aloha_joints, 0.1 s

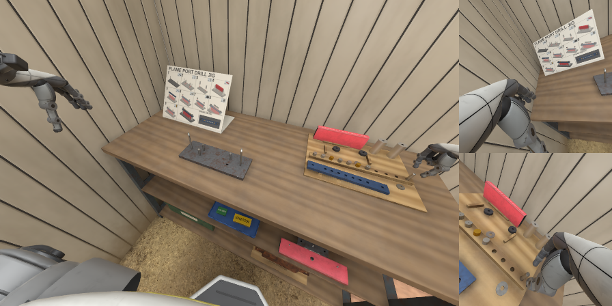R joints 39 88 -44 96 76 -48 25, 651 -576 84, 0 0 -100, 100 0 0, 14, tips 15 29 135, 16 72 135, 7 47 80, -11 43 71. L joints -10 81 49 130 78 -101 45, 415 560 284, 0 0 -100, -94 -35 0, 104, tips 9 10 133, 25 -112 135, 6 -113 135, -11 -113 131. Torso joints 664. Base. Camera 133 19 517, 70 17 -69, 24 -97 0
[-0.183, 1.407, 0.853, 2.263, 1.360, -1.770, 0.791, 1.00, 0.009, 0.010, 0.133, 0.025, -0.112, 0.135, 0.006, -0.113, 0.135, -0.011, -0.113, 0.131, 0.685, 1.527, -0.775, 1.675, 1.326, -0.833, 0.437, 0.14, 0.015, 0.029, 0.135, 0.016, 0.072, 0.135, 0.007, 0.047, 0.080, -0.011, 0.043, 0.071, 0.664, 0.000, 0.000, 0.000]

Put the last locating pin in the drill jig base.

[-0.183, 1.407, 0.853, 2.263, 1.360, -1.770, 0.791, 1.00, 0.009, 0.010, 0.133, 0.025, -0.112, 0.135, 0.006, -0.113, 0.135, -0.011, -0.113, 0.131, 0.684, 1.528, -0.775, 1.681, 1.323, -0.833, 0.443, 0.14, 0.015, 0.029, 0.135, 0.016, 0.072, 0.135, 0.007, 0.047, 0.080, -0.011, 0.044, 0.071, 0.664, 0.000, 0.000, 0.000]
